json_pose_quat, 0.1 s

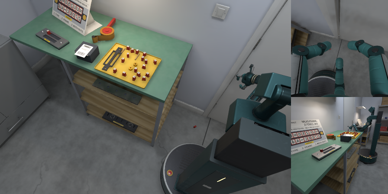R 612 -59 798, 49 10 -86, -24 -94 -25, 41, tips 0 -29 152, 25 14 153, -25 14 152. Base. Camera -494 321 1836, 54 18 -82, 39 -92 5
{"arm": {"position": [0.612, -0.059, 0.798], "rotation": [0.092, -0.954, 0.148, -0.243], "gripper": 0.041, "thumb": [0.000, -0.029, 0.152], "index": [0.025, 0.014, 0.153], "middle": [-0.025, 0.014, 0.152]}, "base": [0.000, 0.000, 0.000]}

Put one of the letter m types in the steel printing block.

{"arm": {"position": [0.612, -0.059, 0.794], "middle": [-0.025, 0.015, 0.152]}}
